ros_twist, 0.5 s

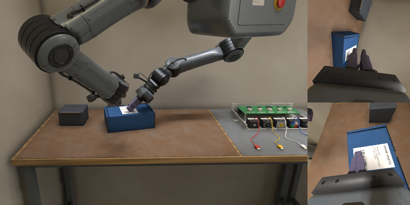R 460 131 100, 22 69 -69, 95 -31 0, 0. L 404 249 185, 83 -27 -48, 46 -15 88, 14. Base. Camera -525 666 522, 78 -53 -33, -56 -83 1

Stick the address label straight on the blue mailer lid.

right_twist: {linear: {x: -0.012, y: -0.071, z: 0.090}, angular: {x: 0.01, y: -0.01, z: 0.00}}
right_gripper: {position: 0.068}
left_twist: {linear: {x: 0.000, y: 0.001, z: 0.000}, angular: {x: 0.00, y: 0.00, z: 0.00}}
left_gripper: {position: 0.070}
cmd_vel: {linear: {x: 0.000, y: 0.000}, angular: {z: 0.000}}
